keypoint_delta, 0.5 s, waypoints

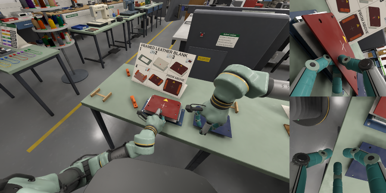R 245 430 259, 0 100 0, 57 0 82, 25, tips 0 -21 146, 18 10 147, -18 10 146. L 84 518 405, 37 32 87, 11 -95 30, 0, tips 0 9 146, 6 -5 146, -5 -5 146. Base. Camera 1431, 0 69 72, 100 0 0

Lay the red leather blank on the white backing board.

R500500500497500497502500504t500500500i501500500m500500500 L496500491502494502499518493t500507500i508496500m492496500 B500500500
